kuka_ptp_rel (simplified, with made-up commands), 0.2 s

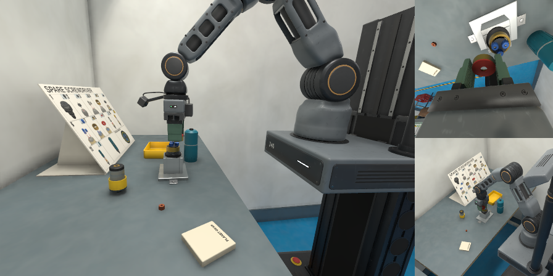R joints 4 31 109 0 41 1, 492 -29 136, -1 0 -100, -9 -100 0, 41. Torso joints 504. Base. Camera 469 523 259, -12 -97 -23, -99 12 4

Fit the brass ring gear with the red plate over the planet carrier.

PTP_REL {A1 2.83, A2 1.40, A3 -1.97, A4 -0.06, A5 0.55, A6 -2.79}
GRIP(31.1)
